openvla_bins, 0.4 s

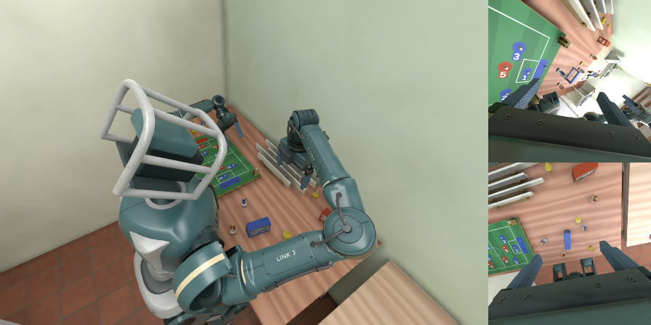R 156 36 747, -1 70 72, 53 61 -59, 110. L -51 -112 1116, 39 91 -10, 56 -33 -76, 110. Base. Camera 925, 1 -70 -72

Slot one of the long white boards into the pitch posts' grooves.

128 128 128 128 128 128 255 199 153 154 194 220 144 255 128 128 128
